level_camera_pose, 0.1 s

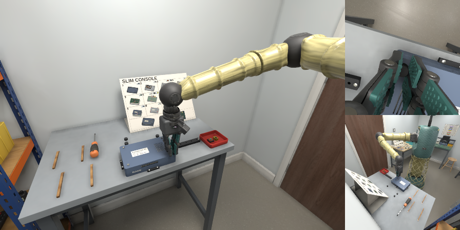R -1 410 520, 0 100 0, -90 0 -43, 12. Base. Camera 472, 0 44 90, 100 -1 0
R500602380500600500410500457012 B500500500

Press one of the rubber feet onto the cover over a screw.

R500602380500600500410500457000
